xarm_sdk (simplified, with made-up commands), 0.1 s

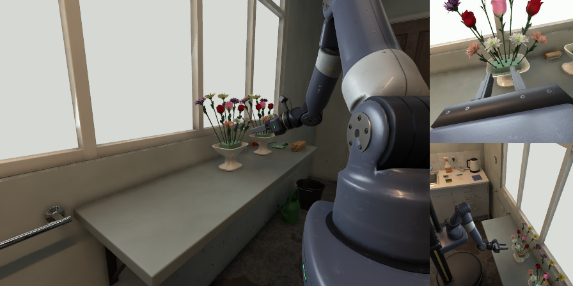R 362 -465 204, 89 -30 -33, -27 -95 14, 40. Base. Camera 205 390 324, 36 -91 -21, -93 -37 0
arm.set_servo_cartesian([361.8, -465.5, 203.8, 157.8, -69.0, 4.7])
arm.set_gripper_position(306)
base.move(0.0, 0.0, 0.0)

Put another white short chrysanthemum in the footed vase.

arm.set_servo_cartesian([339.1, -458.6, 218.5, 157.9, -68.9, 4.7])
base.move(0.0, -0.1, 0.0)
